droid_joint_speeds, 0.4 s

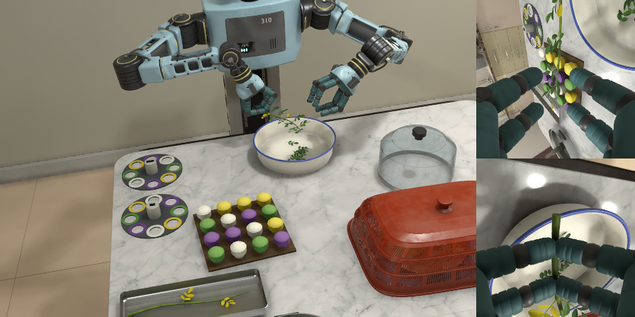R joints 83 46 -81 132 86 -72 -15, 356 -25 867, 9 41 -91, -21 90 38, 0, tips 19 -6 109, 19 6 109, -19 6 109, -19 -6 109. L joints 60 48 -44 98 106 -68 -47, 538 98 970, 20 -81 -54, 2 56 -83, 22, tips 18 19 131, 19 -19 131, -19 -19 131, -19 19 131. Torso joints 568. Base. Camera 1917 -264 1786, -82 7 -57, 15 99 -9

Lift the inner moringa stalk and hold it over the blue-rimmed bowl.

[-0.03, 0.01, -0.03, 0.02, -0.05, 0.02, 0.01, 1.00, 0.000, 0.000, 0.000, 0.000, 0.000, 0.000, 0.000, 0.000, 0.000, 0.000, 0.000, 0.000, -0.05, 0.02, 0.00, 0.03, 0.00, 0.03, -0.02, 0.80, 0.000, 0.000, 0.000, 0.000, 0.000, 0.000, 0.000, 0.000, 0.000, 0.000, 0.000, 0.000, 0.000, 0.000, 0.000, 0.003]
